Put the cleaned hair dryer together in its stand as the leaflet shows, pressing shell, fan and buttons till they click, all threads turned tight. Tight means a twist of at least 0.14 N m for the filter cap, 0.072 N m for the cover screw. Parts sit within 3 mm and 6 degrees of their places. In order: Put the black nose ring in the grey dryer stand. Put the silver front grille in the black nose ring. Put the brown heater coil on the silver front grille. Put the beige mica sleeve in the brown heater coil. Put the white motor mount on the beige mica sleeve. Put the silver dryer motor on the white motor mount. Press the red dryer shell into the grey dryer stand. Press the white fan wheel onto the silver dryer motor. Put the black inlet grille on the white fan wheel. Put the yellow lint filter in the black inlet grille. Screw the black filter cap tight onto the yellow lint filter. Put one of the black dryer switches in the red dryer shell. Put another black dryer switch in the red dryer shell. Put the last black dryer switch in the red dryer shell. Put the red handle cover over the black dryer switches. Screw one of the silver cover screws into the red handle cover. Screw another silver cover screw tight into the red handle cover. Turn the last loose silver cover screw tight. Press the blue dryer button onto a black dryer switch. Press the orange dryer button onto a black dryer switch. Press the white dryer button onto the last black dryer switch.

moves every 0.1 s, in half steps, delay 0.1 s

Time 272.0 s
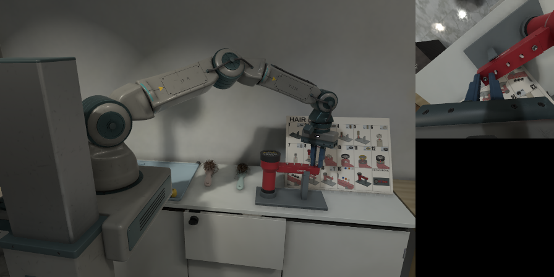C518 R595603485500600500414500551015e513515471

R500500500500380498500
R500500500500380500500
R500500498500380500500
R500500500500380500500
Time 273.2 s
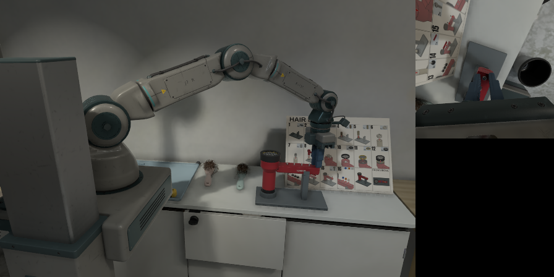C518 R595603485500600500540500408015e518511459

R500500500500380500500
R500500500500380500500
R500500500500380498500
R498500502500380498500
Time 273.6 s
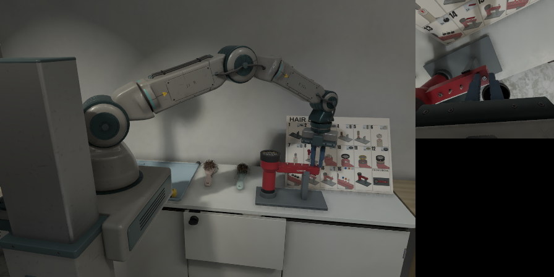C518 R596603485500600500595500468015e519511455

R500500500500380498500
R500500500500380498500
R500500500500380498500
R500500500500380500500
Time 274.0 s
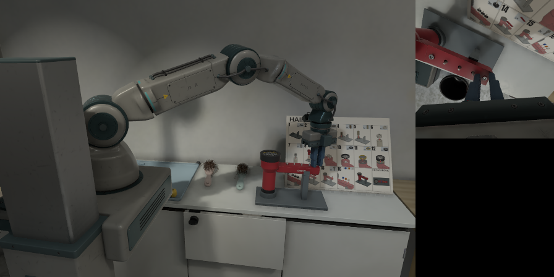C518 R595603486500600500587500549015e521511451

R500500500500380500500
R500500500500388498500
R500500500500428498500
R500500498500470500500
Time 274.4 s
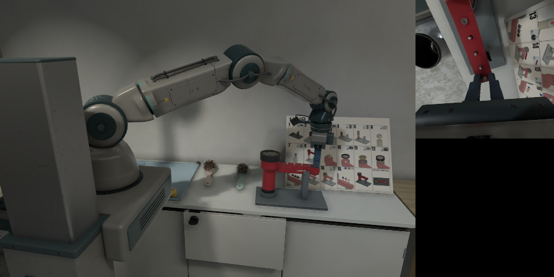C518 R595603486500600500526500597015e522512447

R500500500
hold
hold
hold
R500498500500500500485
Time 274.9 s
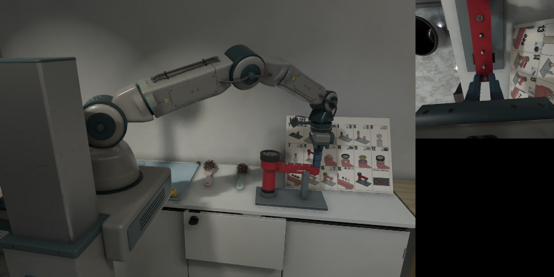C518 R595603485500600500520500598015e522512447

hold
hold
R500500500
R500500500500508500500
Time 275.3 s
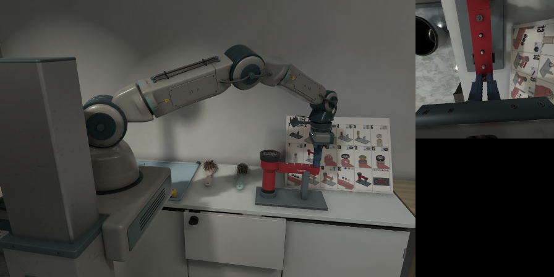C518 R595603485500600500520500598008e522512447

R500500500500548500500
R498500500500590500500
R498500500500614500500
R500500500500618502500
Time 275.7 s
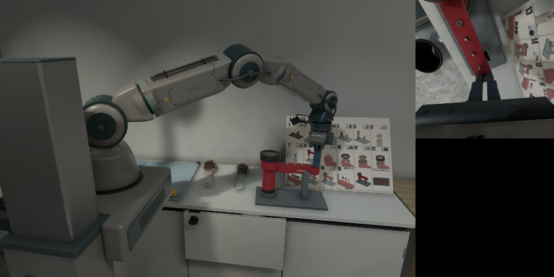C518 R595603485500600500566500575008e521511450

R500500500500620502500
R500500500500620502500
R500500500500620500500
R500500500500620500500
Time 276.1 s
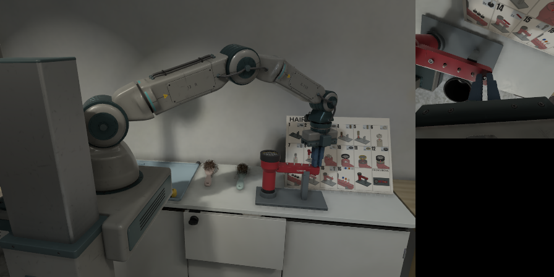C518 R595603485500600500600500501008e520511454

R500500500500620502500
R500500500500620502500
R500500500500620502500
R498500500500620502500
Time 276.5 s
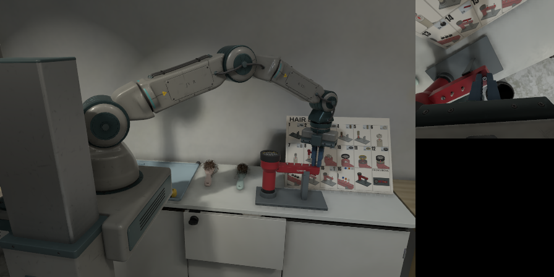C518 R595603486500600500568500426008e518511459

R500500500500620502500
R500500498500620500500
R500500498500620500500
R500500500502620500500
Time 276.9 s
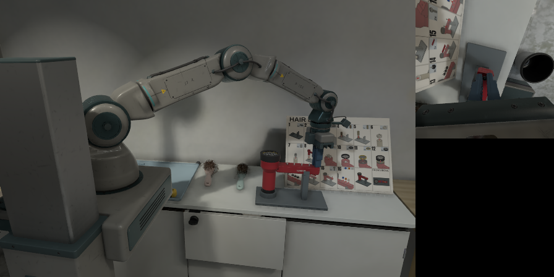C518 R595603486500600500491500400008e516511463

R500500500502620502500
R500500500500620502500
R500500500500620502500
R500500500500612500500
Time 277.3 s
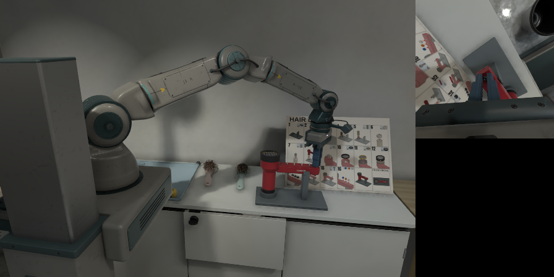C518 R595603486499600500420500440008e515513467

R500500500500500500500
hold
hold
hold
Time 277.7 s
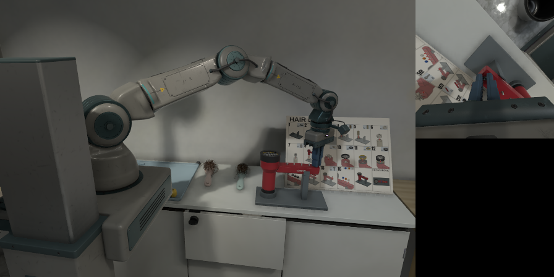C518 R595602486499600500420500440007e515513467

hold
R500500498500508500500
R500500498500546500500
R500500500500588500500
R500500500500614502500
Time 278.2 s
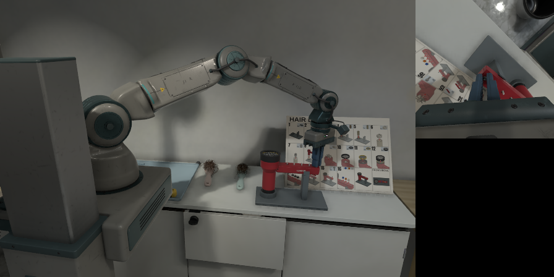C518 R595602485500600500410500457007e514513468

R500502500500614502500
R500502500500576500500
hold
hold
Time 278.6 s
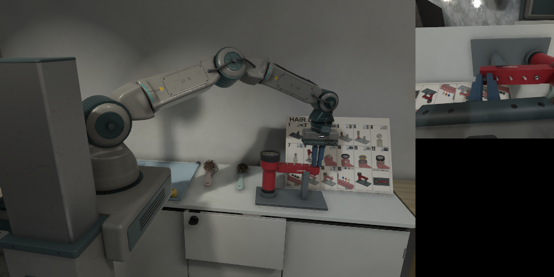C518 R595602485500600500402500519007e514514470

hold
R500500500500500500510
R500500500500500500508
hold
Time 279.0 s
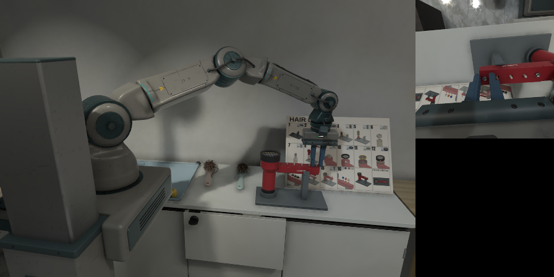C518 R595603485500600500402500520017e514514470

R500500500
R500492500
R498478500
R484460504500494500500
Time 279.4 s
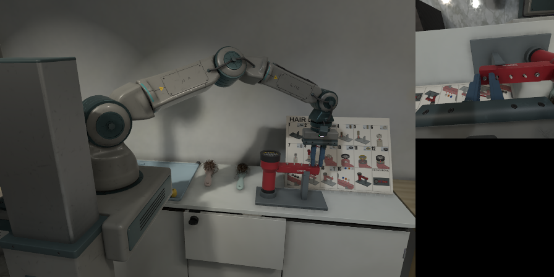C518 R595601485500600500402500520015e513513470

R465446507500486500500
R437446512500478500500
R410456518498474500500
R390470520498472500500
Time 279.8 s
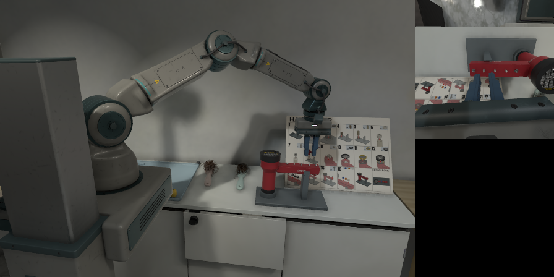C518 R584591487500600500400500507015e504498473

R382482521500472500500
R379490519500472500500
R380498521498470502500
R378502524498470502500
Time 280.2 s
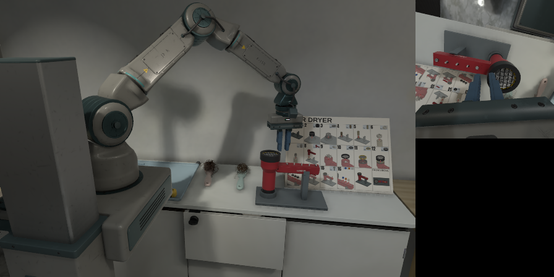C518 R560588492500600500401500486015e488481475

R380506521498472500500
R379506519500472500511
R380510521500472502500
R382512521500470502500
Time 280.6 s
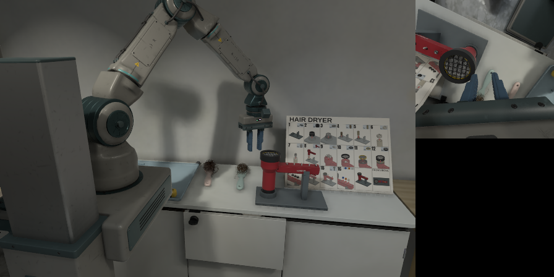C518 R536590496500600500406500467026e475471475

R382516521500472500500
R382516521500472500500
R382518521498472500500
R382518521498470500500
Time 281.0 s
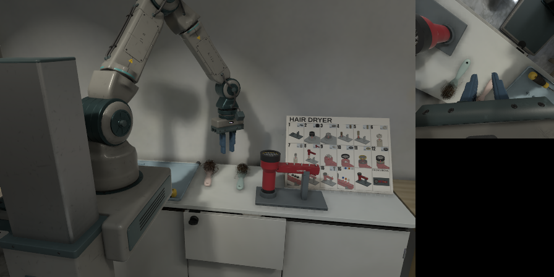C518 R512593500500600500414500449026e463465474

R381520519500470500500
R381522519500472502500
R383522519500472502500
R384524521500472500500
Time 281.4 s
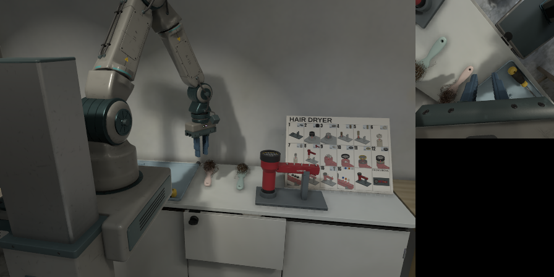C518 R488598504500600500426500432026e454463475

R384526521500472500500
R382526521500472502500
R383528519500470502500
R383530519500470500500
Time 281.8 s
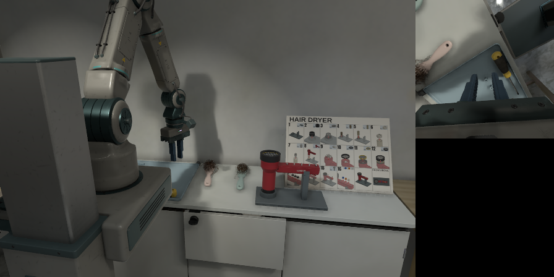C518 R464603508500600500442500419026e444463479

R383530519500472500500
R384532521500472500500
R387534518500472500500
R388536520500472502500
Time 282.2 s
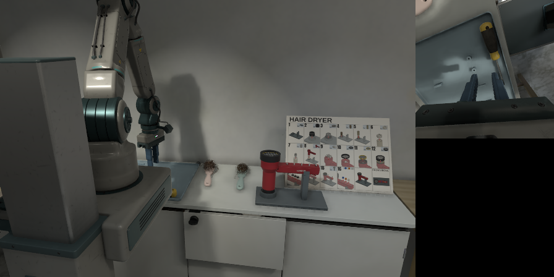C518 R441610512501600500459500409026e431467485

R388538520500472502500
R388542520500476500500
R389546518500480500500
R397548517500488500500
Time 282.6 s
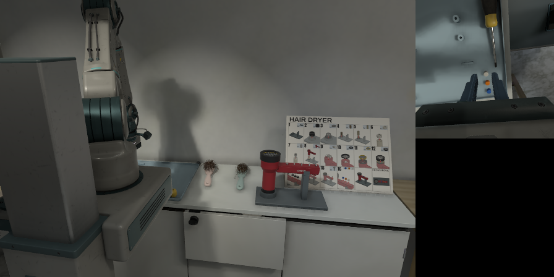C518 R418618516501600499475500403026e415475491

R411548515500494502500
R429544513
R449536509
R470524506
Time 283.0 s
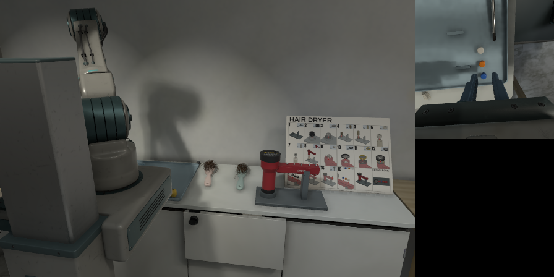C518 R403627519500600499478499402026e404484494

R488510502
hold
hold
R500500500
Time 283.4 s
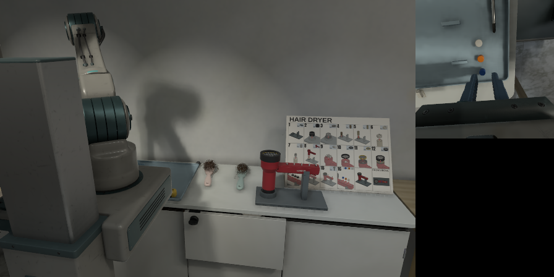C518 R402629519500600500478500402026e403485495

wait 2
R503516506
R503532510502500500500
R503538508
R501528504
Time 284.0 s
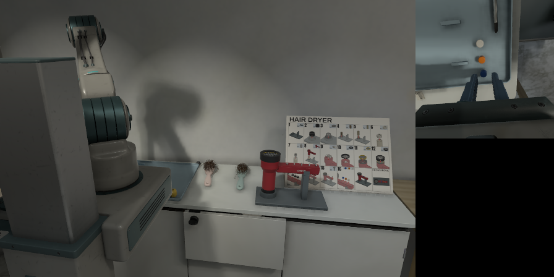C518 R402633520500600500478500402026e403489498

R500516500
R500508500
hold
hold
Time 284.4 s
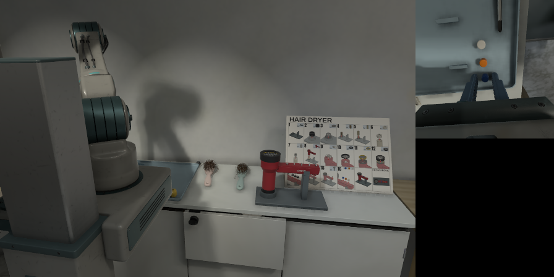C518 R402636521500600500478500402026e404491500

R500500500500500500481
hold
hold
hold
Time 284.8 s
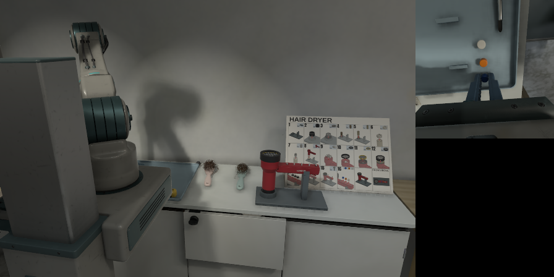C518 R402636521500600500478500402013e404491500

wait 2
R502484500
R506468499
R522450495
R543442490
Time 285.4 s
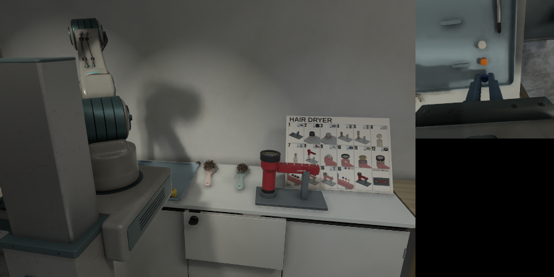C518 R404631520500600501478501402013e405486497

R573436487e561442474
R595440484e577444474
R607446482e583450473
R609452482e581456471
